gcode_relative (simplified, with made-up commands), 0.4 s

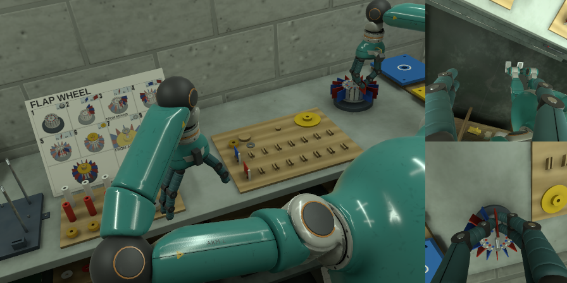R 478 -442 111, 5 9 -99, 45 89 11, 0, tips 0 -7 145, 12 8 146, -12 8 146. L 311 319 208, 0 0 -100, 0 -100 0, 126, tips 0 75 145, 12 -74 147, -12 -74 147. Base. Camera -270 594 777, 71 -41 -57, -57 -81 -13

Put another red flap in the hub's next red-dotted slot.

T1 G91 G1 X0.2 Y0.1 Z-8.6
